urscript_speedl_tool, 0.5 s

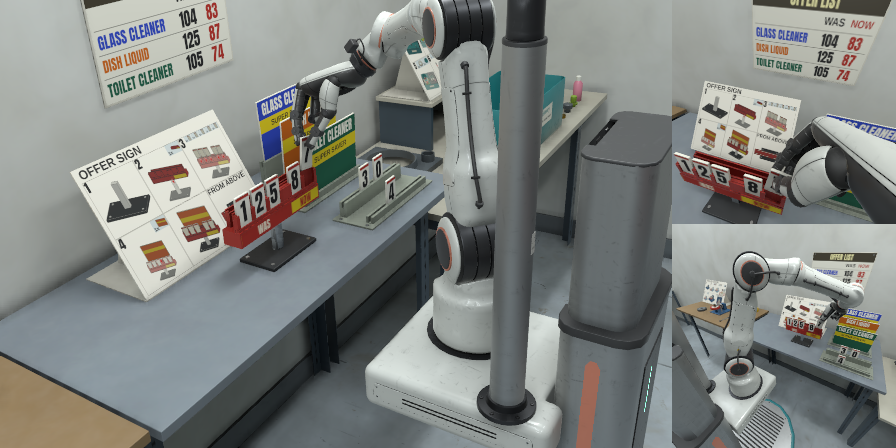R -103 555 1510, -31 89 -35, -80 -5 60, 0, tips 21 56 177, 34 77 178, 9 78 178, -14 60 80, -31 59 72. Base. Camera 1626, -3 46 89, 100 7 0

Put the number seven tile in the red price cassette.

speedl(in_tool([-0.011, 0.007, 0.014, 0.00, -0.01, 0.00]), a=5)
rq_move(255)
set_thumb([0.000, 0.000, 0.000])
set_index([0.000, 0.000, 0.000])
set_middle([0.000, 0.000, 0.000])
set_ring([0.000, 0.000, 0.000])
set_little([0.000, 0.000, 0.000])
set_base([0.000, 0.000, 0.000])
